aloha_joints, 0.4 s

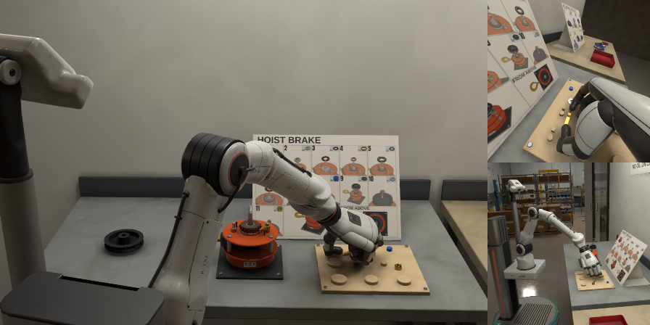R joints 18 21 102 -55 30 92, 716 -253 834, 35 12 -93, 30 -95 0, 23, tips 24 36 155, 24 97 156, 9 62 105, -14 57 94, -30 55 85. Torso joints 357. Base. Camera -734 -374 1648, 90 26 -36, 27 -96 0
[0.310, 0.374, 1.780, -0.952, 0.516, 1.607, 0.17, 0.024, 0.036, 0.155, 0.024, 0.097, 0.156, 0.009, 0.062, 0.105, -0.014, 0.057, 0.094, -0.030, 0.055, 0.085, 0.357, 0.000, 0.000, 0.000]

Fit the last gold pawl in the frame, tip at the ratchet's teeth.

[0.308, 0.377, 1.782, -0.970, 0.510, 1.631, 0.14, 0.024, 0.041, 0.155, 0.024, 0.095, 0.156, 0.009, 0.062, 0.105, -0.014, 0.057, 0.094, -0.031, 0.055, 0.085, 0.357, 0.000, 0.000, 0.000]
